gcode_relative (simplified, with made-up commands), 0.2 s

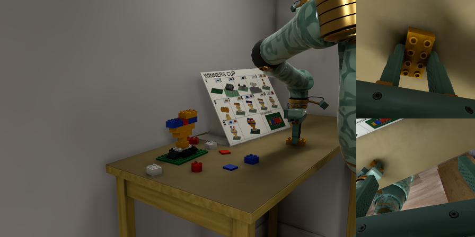R 543 -362 1188, 0 0 -100, 0 -100 0, 110. L 418 -136 820, 1 1 -100, -42 91 0, 30. Base. Camera -269 876 1134, 80 -57 -19, -58 -81 -2

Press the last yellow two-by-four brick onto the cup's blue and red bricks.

T2 G91 G1 X-0.8 Y-0.5 Z0.7 A0.0 B0.0 C0.0 S20.4
